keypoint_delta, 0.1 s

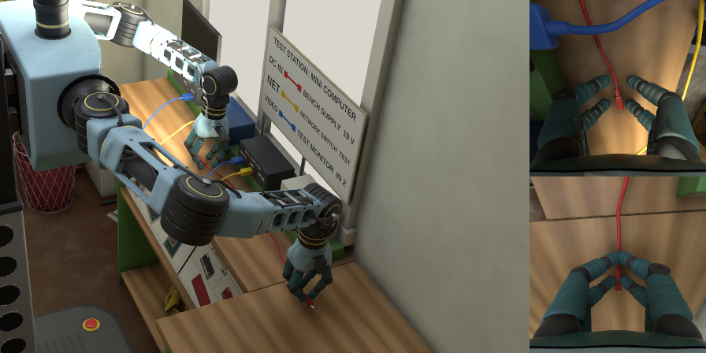R 192 1134 1166, 0 100 1, 91 0 41, 0, tips 19 -3 131, 19 6 132, -19 10 130, -19 -10 130. L -34 1152 1617, -9 100 -4, -91 -10 -41, 20, tips 19 19 131, 19 -18 131, -19 -18 131, -19 18 131. Base. Camera 1168, 6 59 80, 100 -10 0

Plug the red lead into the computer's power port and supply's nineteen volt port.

Rt500537467i500452445m500454453r500546452 L502501502497501497505501501t500500500i500499500m500499500r500500500 B500500500
